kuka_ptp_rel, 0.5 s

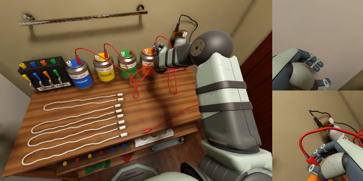R joints 126 12 10 87 29 49 98, 723 -315 230, 97 25 -3, 25 -97 -4, 10, tips 14 30 103, 20 53 105, 4 53 105, -8 36 47. L joints 156 36 -11 121 37 42 92, 503 503 175, 91 7 -41, 15 -97 18, 27, tips 13 -20 104, 20 -59 105, 5 -59 106, -8 -34 55. Torso joints 595. Base. Head -16 50. Camera 128 -21 583, 62 -18 -77, -28 -96 0

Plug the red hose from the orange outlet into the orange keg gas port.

R: PTP_REL {A1 -1.68, A2 -0.05, A3 0.20, A4 -0.86, A5 0.08, A6 0.81, A7 0.14}
R: GRIP(0.0)
L: PTP_REL {A1 -0.25, A2 -0.05, A3 0.19, A4 -0.23, A5 0.06, A6 -0.14, A7 0.04}
L: GRIP(27.0)
